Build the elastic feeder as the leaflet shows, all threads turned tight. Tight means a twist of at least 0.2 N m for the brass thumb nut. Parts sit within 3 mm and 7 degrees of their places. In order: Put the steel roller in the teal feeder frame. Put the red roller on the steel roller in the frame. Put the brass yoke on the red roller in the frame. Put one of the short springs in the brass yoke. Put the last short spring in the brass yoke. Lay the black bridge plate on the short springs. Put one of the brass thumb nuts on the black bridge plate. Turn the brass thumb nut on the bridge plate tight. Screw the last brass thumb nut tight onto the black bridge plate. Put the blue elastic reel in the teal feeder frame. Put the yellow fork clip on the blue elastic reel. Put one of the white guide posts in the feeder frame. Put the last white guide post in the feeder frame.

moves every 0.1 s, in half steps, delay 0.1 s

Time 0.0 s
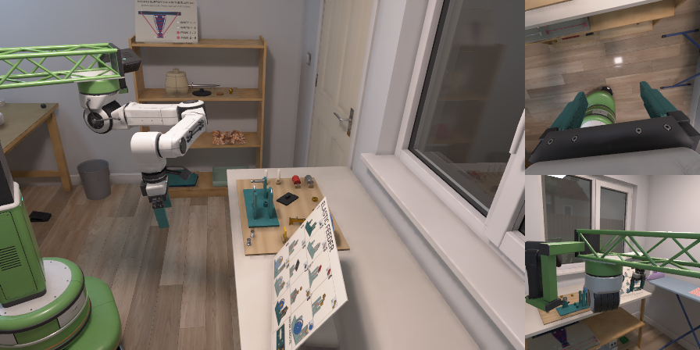C528 R434664476511599503514502401094e444611555

hold
B500498500
B501492500
B501484500
B502476500
B502468500
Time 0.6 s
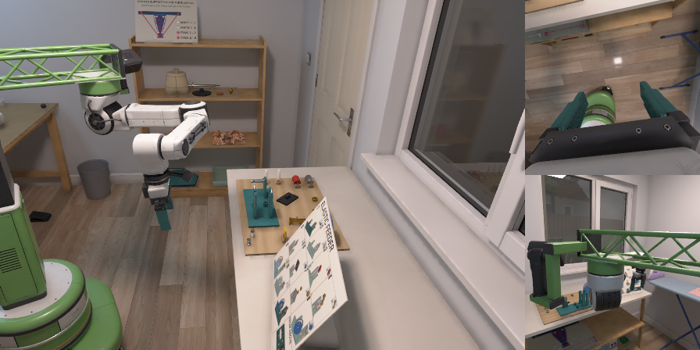C528 R437664472511599503514502401094e447611552

B503462500
B504456500
B504452500
B504448500
B504445500
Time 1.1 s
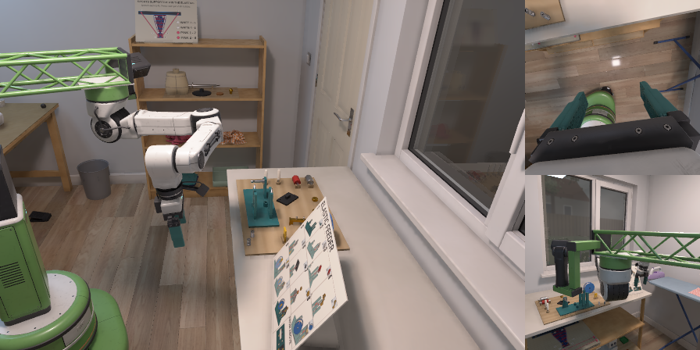C528 R451664453511599503514502401094e459611534

B504443500
B504443500
B504444500
B504446500
B504450500
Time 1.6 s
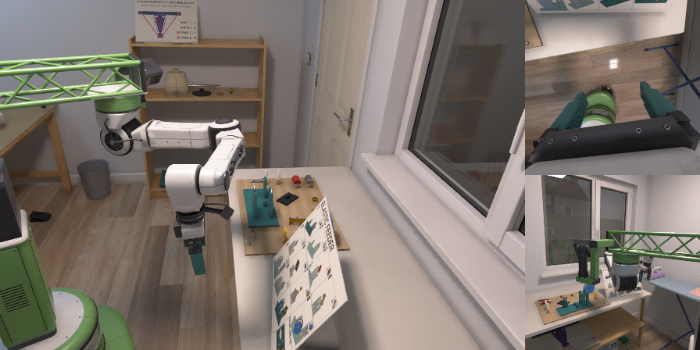C528 R469664428511599503514502401094e477611509

B504454501
B503459501
B503465500
B502472499
B501480500
